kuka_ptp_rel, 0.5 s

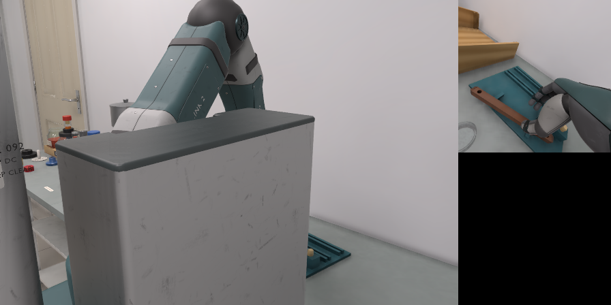R joints 76 39 118 -15 18, 215 -521 77, 20 -1 -98, -1 -100 1, 33, tips 15 23 124, 24 71 126, 6 71 126. Torso joints 642. Base. Camera -348 239 555, 66 -71 -26, -73 -68 0

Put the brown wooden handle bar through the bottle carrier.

PTP_REL {A1 -0.52, A2 5.98, A3 -2.18, A4 -3.31, A5 -0.82}
GRIP(33.1)
